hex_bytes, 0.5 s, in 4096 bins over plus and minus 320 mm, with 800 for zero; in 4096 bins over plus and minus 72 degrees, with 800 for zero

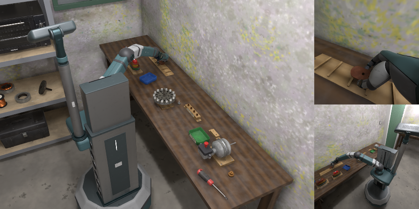R 39 1217 2071, -21 87 45, 91 0 42, 24, tips 15 19 124, 16 71 125, 6 44 73. Base. Camera 2035, 0 63 78, 100 0 0

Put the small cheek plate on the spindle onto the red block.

8117BB74C800800800EB280080D7F98027ED7FB8018017E4800800800
